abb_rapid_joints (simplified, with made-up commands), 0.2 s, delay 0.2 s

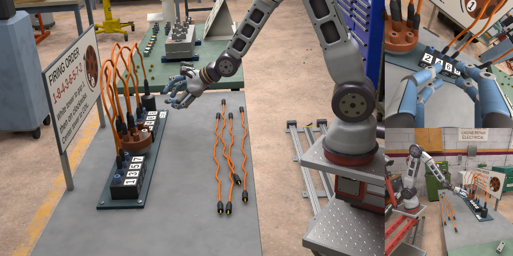R joints 74 16 131 -2 -26 53, 488 -579 154, 26 -81 -53, -64 -55 53, 24, tips 18 -20 146, 18 20 146, -18 20 146, -18 -20 146. Torso joints 307. Base. Camera 1684 407 773, -72 -54 -43, -57 82 -8
MoveAbsJ [73.5,16.4,131.3,-2.4,-25.7,52.6], v10, fine, tool0;
g_MoveTo 24.0;
Set_thumb [18.1,-20.1,146.3];
Set_index [18.4,19.9,146.4];
Set_middle [-18.4,20.3,146.3];
Set_ring [-18.4,-20.1,146.4];
Set_torso [307.0];
Set_base [0.0,0.0,0.0];

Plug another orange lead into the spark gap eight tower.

MoveAbsJ [82.3,15.2,122.8,-9.9,1.1,34.3], v300, fine, tool0;
g_MoveTo 23.8;
Set_thumb [18.1,-19.9,146.3];
Set_index [18.4,19.8,146.4];
Set_middle [-18.4,20.9,146.4];
Set_ring [-18.4,-20.0,146.4];
Set_base [-0.2,-0.1,0.0];
